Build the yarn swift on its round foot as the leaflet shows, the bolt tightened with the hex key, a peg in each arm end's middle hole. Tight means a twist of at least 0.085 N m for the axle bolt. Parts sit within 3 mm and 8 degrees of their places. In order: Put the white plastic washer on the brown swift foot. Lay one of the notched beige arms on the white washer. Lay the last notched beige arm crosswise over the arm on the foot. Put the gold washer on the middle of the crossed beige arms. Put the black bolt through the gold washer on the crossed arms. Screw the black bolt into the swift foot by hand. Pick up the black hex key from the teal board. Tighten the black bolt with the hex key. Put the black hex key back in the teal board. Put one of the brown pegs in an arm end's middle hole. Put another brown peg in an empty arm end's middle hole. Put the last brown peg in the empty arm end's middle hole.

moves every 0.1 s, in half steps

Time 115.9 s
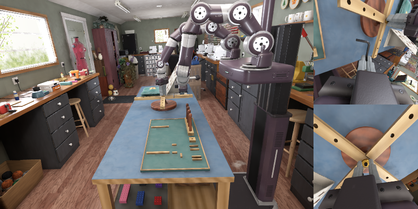C520 R503603568500600500435500424020e548493563 L533587522503571570504430571004e552481476

hold
hold
R503496500500502500480
hold
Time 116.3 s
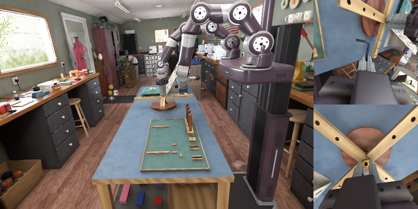C520 R503603568500600500437500422018e548493563 L533587522503571570504430571004e552481476

R501498498
hold
R501498498500508500500
R501498498500544500500
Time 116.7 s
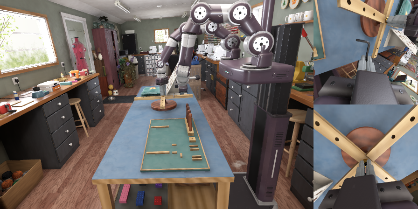C520 R503603568500600500435500424008e548493563 L533587522503571570504430571004e552481476

R501498498502582501500
R500498500502602501500
R500498500500608500500
R500498500499608502500
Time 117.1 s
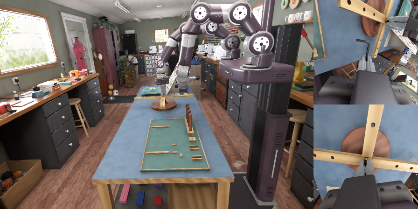C520 R503603568500600500402500481008e548493563 L533587522503571570504429571004e552481476

R501498498502608501500
R503500500502608501500
R503500500500608500500
R503500500500608500500
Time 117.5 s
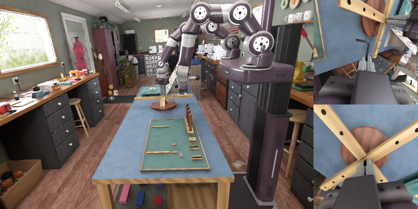C520 R503603568500600500417499555008e548493563 L533587522503571570504430571004e552481476

R503500500500608500500
R503500500500608500500
R503500500500608500500
R501500498502608501500
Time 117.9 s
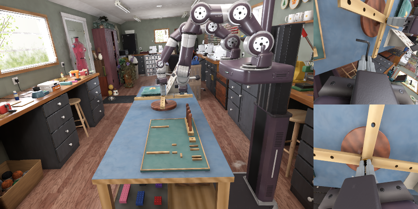C520 R503603568500600500479500598008e548493563 L533587522503571570504429571004e552481476

R501500498502610501500
R501500498500608500500
R501500498499608502500
R503500500500608500500
